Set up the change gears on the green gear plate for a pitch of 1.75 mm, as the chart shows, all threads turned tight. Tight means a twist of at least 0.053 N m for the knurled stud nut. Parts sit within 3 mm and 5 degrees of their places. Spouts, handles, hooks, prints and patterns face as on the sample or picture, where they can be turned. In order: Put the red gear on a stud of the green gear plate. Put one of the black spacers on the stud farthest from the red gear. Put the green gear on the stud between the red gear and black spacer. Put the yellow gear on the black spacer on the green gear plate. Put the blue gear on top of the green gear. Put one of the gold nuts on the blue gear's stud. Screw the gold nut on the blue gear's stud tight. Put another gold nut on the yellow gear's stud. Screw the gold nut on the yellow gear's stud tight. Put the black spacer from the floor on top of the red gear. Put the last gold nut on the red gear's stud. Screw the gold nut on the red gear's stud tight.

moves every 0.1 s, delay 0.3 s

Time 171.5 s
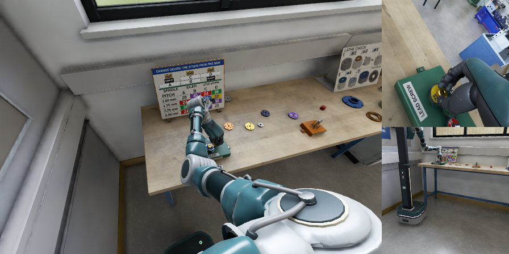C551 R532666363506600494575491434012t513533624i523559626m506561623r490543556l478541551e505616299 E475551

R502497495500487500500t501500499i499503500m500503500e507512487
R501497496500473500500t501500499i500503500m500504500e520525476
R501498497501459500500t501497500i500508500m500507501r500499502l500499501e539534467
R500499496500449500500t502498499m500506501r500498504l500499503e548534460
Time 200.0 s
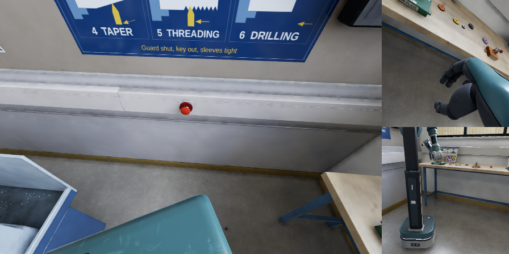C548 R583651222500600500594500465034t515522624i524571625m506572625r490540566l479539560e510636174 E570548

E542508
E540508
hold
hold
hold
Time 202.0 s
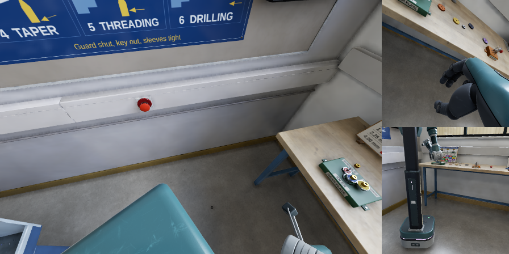C551 R581650256500600500600500504034t515522624i524571625m506572625r490540566l479539560e532635183 E547551

E346506
E364505
E388504
E416503
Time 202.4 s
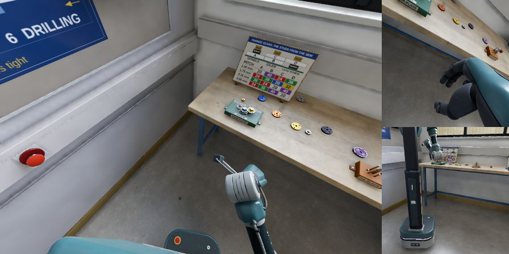C552 R544649305500600500572500569034t515522624i524571625m506572625r490540566l479539560e557634218 E505553

E447502
hold
hold
hold
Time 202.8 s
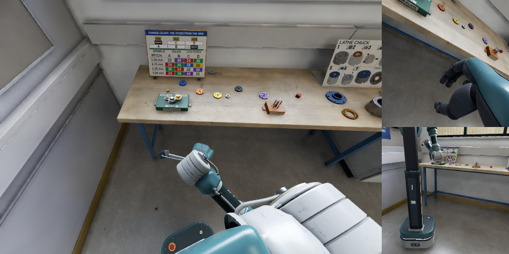C554 R503649318500600500528500596034t515522624i524571625m506572625r490540566l479539560e557634249 E475554

hold
hold
hold
hold
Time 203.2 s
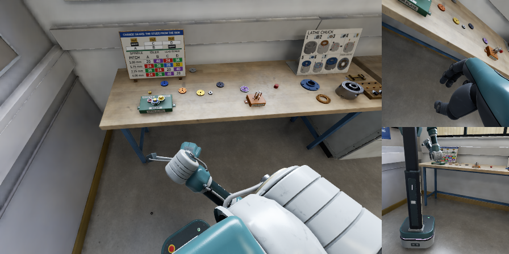C554 R495649318500600500518500598034t515522624i524571625m506572625r490540566l479539560e555634254 E470554

B500500505
B500500514
B499500527
B499500539
B499500550
B499500560
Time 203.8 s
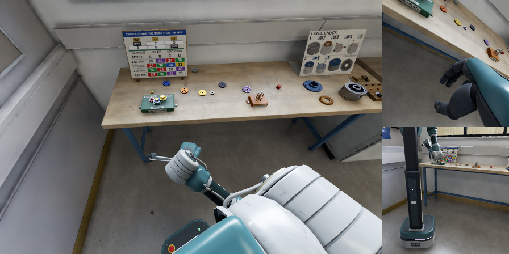C554 R495649318500600500518500598034t515522624i524571625m506572625r490540566l479539560e555634254 E470554

B498500568
B498500573
B498500576
B498500578
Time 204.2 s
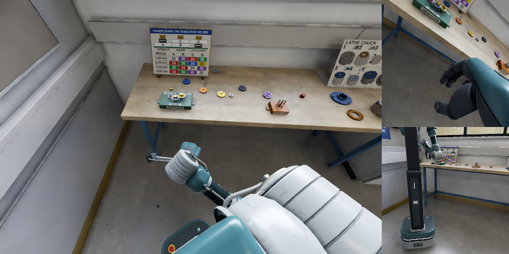C554 R495649318500600500518500598034t515522624i524571625m506572625r490540566l479539560e556634253 E470554

B498500578
B498500575
B498500569
B498500562
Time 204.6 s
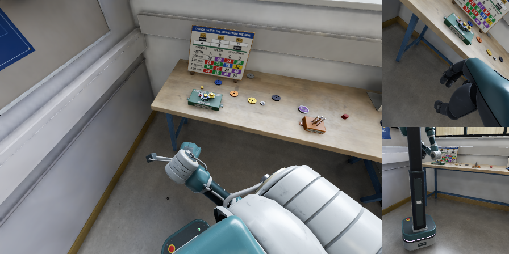C554 R495649318500600500518500598034t515522624i524571625m506572625r490540566l479539560e556634253 E470554

B499500554
B499499544
B499499532
B499500519
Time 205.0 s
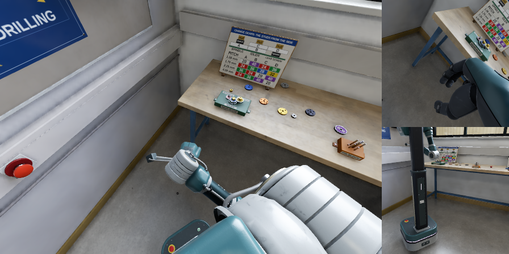C554 R495649318500600500518500598034t515522624i524571625m506572625r490540566l479539560e556634253 E470554

B500501508
hold
hold
hold
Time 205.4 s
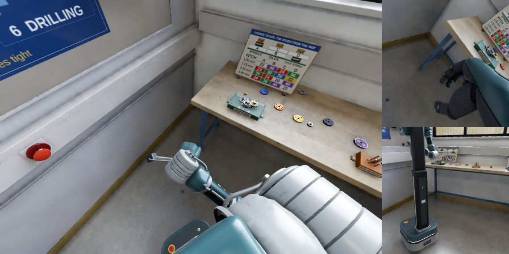C554 R495649318500600500518500598034t515522624i524571625m506572625r490540566l479539560e555634254 E470554

hold
R498499499
R493498501501497501500
R485496504503494502500e503499515
R476494508504490503500e505498526
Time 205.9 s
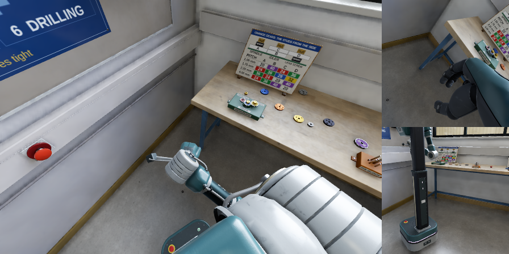C554 R495649318500600500518500598034t515522624i524571625m506572625r490540566l479539560e555634254 E470554

R469492510505486504500e505497535
R463491509506483505500e506494542
R460490508506480505500e507490548
R461492507506478504500e508484553
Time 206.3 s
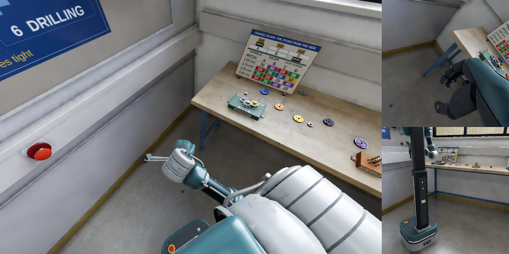C554 R487647321496600504507496600034t515522624i524571625m506572625r490540566l479539560e555634260 E470554

R465495506505478502500e510478556
R472498506503479501500e512472557
R481502507502481499500e514466556
R491506510501483497500e516461553
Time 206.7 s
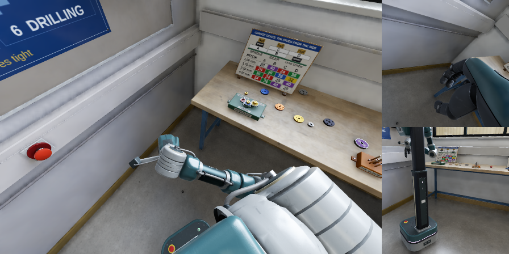C554 R471644324489599510479487597034t515522624i524571625m506572625r490540566l479539560e558630280 E470554

R501508513499486496500e517457547
R510509516498490495500e518455540
R517508519497494495500e518455533
R521507521496497495500e518458525
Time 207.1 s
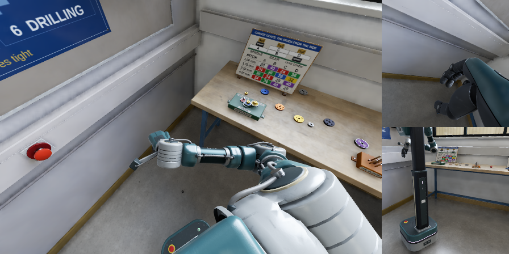C554 R464645328489599510454486587034t515522624i524571625m506572625r490540566l479539560e562616303 E470554

R523506521496500495500e517462519
R523504518497502496500e515466514
R521502515497502497500e514472509
R517500512498502498500e512479505
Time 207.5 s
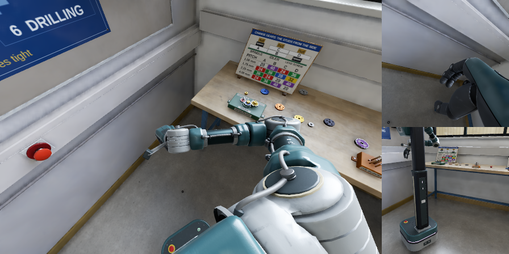C554 R472649337496600504446494584034t515522624i524571625m506572625r490540566l479539560e569598317 E470554

R511499508499502499500e508487502
R505499503e504493501
Re502498500
hold
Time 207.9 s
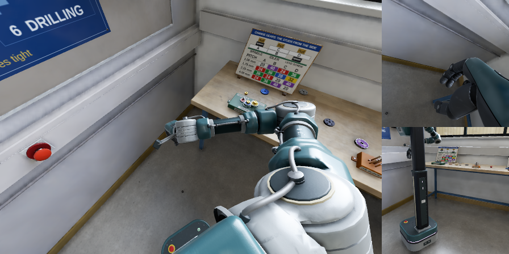C554 R480650343500600501449499586034t515522624i524571625m506572625r490540566l479539560e574586321 E470554

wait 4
R499499498
hold
hold
hold
R500500498
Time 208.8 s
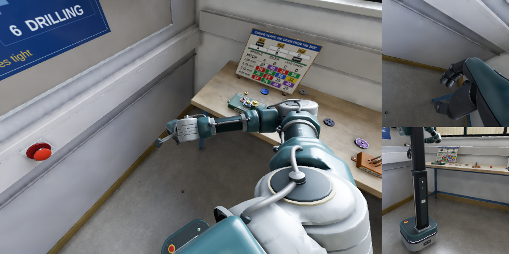C554 R481650344500600500449500586034t515522624i524571625m506572625r490540566l479539560e575585321 E470554

R500503498e501503500
R500508499e501507500
R499512499e501512500
R499516499e501516499
R500520498e501519499
R500524499e501521499
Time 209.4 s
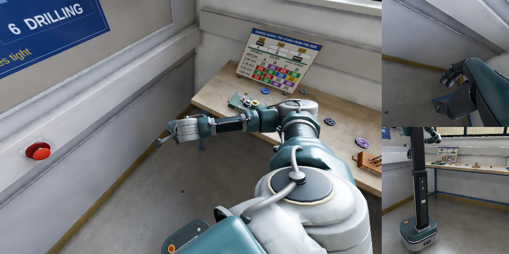C554 R481650344500600500449500586034t515522624i524571625m506572625r490540566l479539560e575585322 E470554

R500524499e501522499
R499523498e501521499
R499519498e501519500
R499520498e501519500
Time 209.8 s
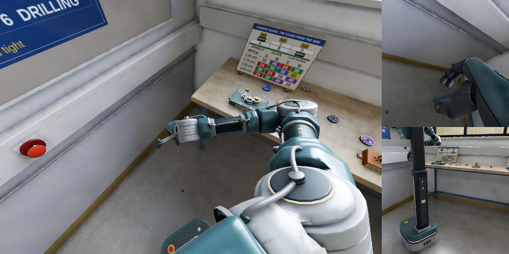C554 R481651344500600500449500586034t515522624i524571625m506572625r490540566l479539560e575586321 E470554

R500519499e501519500
R500520499e502520499
R500519499e502519500
R499520498e501520500
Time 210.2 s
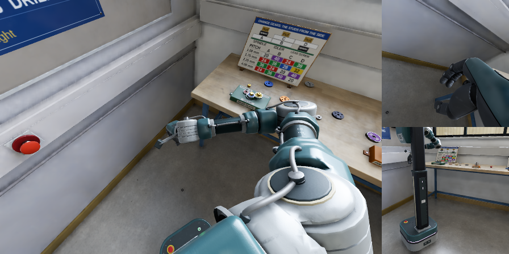C554 R481652344500600500449500586034t515522624i524571625m506572625r490540566l479539560e575586321 E470554

R499520499e501520500
R500519499e501520500
R500520499e502521500
R500522498e501522499
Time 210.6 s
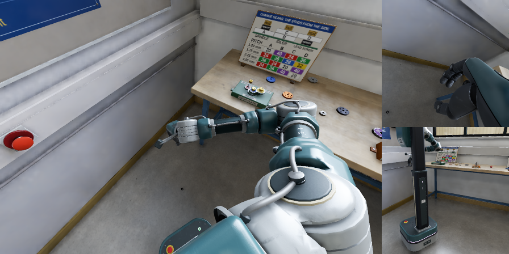C554 R481652344500600500449500586034t515522624i524571625m506572625r490540566l479539560e575586321 E470554

R499521499e501521499
R499519499e501519500
R500519499e501519500
R500520498e501520500
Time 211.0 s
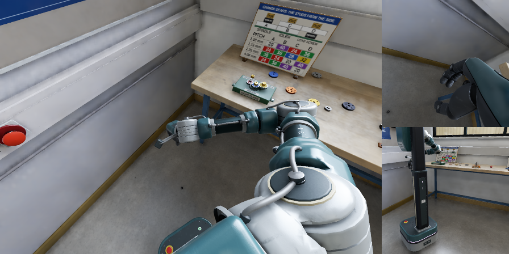C554 R481652344500600500449500586034t515522624i524571625m506572625r490540566l479539560e575586321 E470554

R500521498e501521500
R499521499e501521500
R500520499e501521499
R500520499e501520499
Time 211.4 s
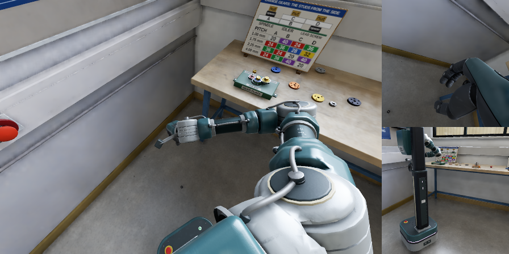C554 R481652344500600500449500586034t515522624i524571625m506572625r490540566l479539560e575586321 E470554

R500519499e501519500
R499519499e501519500
R499519499e501519500
R500520499e501519500
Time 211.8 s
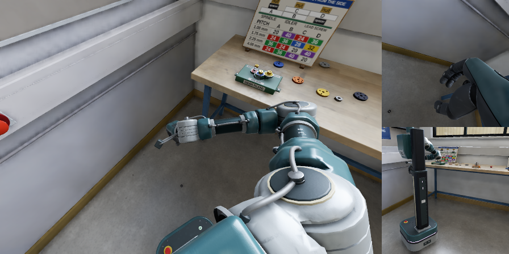C554 R481652344500600500449500586034t515522624i524571625m506572625r490540566l479539560e575586321 E470554

R500519499e501520500
R500518499e501520500
R500516499e502519500
R500512499e502515500
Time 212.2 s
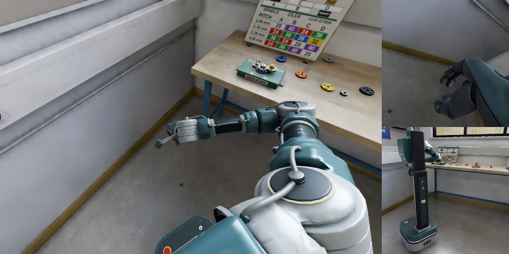C554 R481652344500600500449500586034t515522624i524571625m506572625r490540566l479539560e575586321 E470554

R499507499e501509500
R499503499
hold
hold
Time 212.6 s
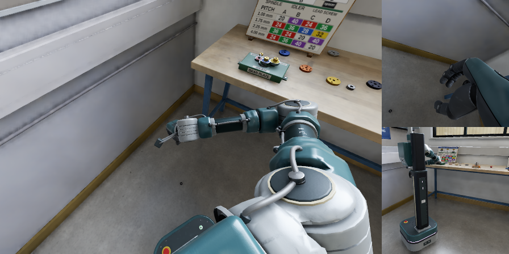C554 R481650344500600500449500586034t515522624i524571625m506572625r490540566l479539560e575585321 E470554

hold
R500501499
R500503499e501503500
R500508499e501507500
R500512499e501512500
